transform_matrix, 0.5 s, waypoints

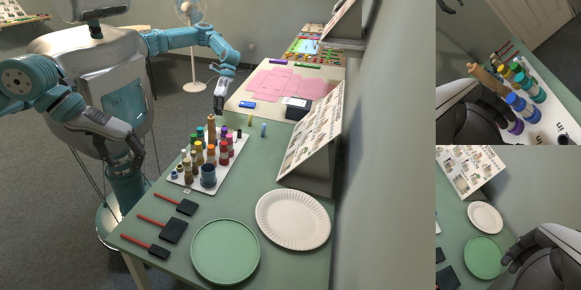R 488 -333 1073, 0 0 -100, 92 39 0, 36, tips 15 21 124, 22 72 125, 4 72 125. L 436 241 900, 1 -1 -100, -19 98 -1, 34, tips 15 -22 124, 21 -71 125, 4 -71 125. Base. Camera 854 -592 1419, -37 71 -61, 89 45 -1
right matrix: -0.388 0.922 0.000 0.488 0.922 0.388 0.003 -0.333 0.002 0.001 -1.000 1.073; gripper: 0.036; thumb: 0.015 0.021 0.124; index: 0.022 0.072 0.125; middle: 0.004 0.072 0.125
left matrix: -0.981 -0.193 0.008 0.436 -0.193 0.981 -0.010 0.241 -0.005 -0.012 -1.000 0.900; gripper: 0.034; thumb: 0.015 -0.022 0.124; index: 0.021 -0.071 0.125; middle: 0.004 -0.071 0.125
base: 0.000 0.000 0.000

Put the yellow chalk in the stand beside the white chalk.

right matrix: -0.388 0.922 -0.001 0.488 0.922 0.388 0.002 -0.333 0.002 0.000 -1.000 1.073; index: 0.021 0.072 0.125; middle: 0.004 0.071 0.125
left matrix: -0.998 -0.068 0.004 0.521 -0.068 0.998 0.000 0.374 -0.004 0.000 -1.000 0.880; gripper: 0.033; thumb: 0.015 -0.023 0.124; middle: 0.004 -0.072 0.125
